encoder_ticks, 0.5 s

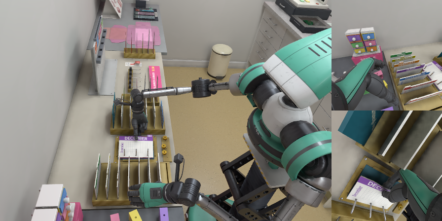R joints 50 39 -38 63 66 -93 110, 551 -282 11, 6 77 -64, -20 -62 -76, 2, tips 14 35 125, 24 50 126, 5 55 124, -10 43 55, -22 42 50. L joints 31 24 -14 107 44 -78 37, 547 114 170, 0 -56 -83, -100 0 -1, 96, tips 15 12 123, 21 -106 124, 4 -106 125, -13 -107 122, -28 -104 102. Torso joints 300. Base. Camera 640 632 1001, -18 -73 -65, -98 16 9
2616,2487,1614,2764,2801,986,3297,2,14,35,125,24,50,126,5,55,124,-10,43,55,-22,42,50,2399,2321,1892,3270,2549,1165,2473,96,15,12,123,21,-106,124,4,-106,125,-13,-107,122,-28,-104,102,300,0,0,2048

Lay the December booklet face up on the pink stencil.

2661,2501,1517,2825,2689,951,3355,16,15,32,125,23,63,126,6,62,125,-10,41,63,-21,39,57,2399,2321,1892,3270,2549,1166,2472,96,15,12,123,21,-106,124,4,-106,125,-13,-107,122,-28,-104,102,300,0,0,2048
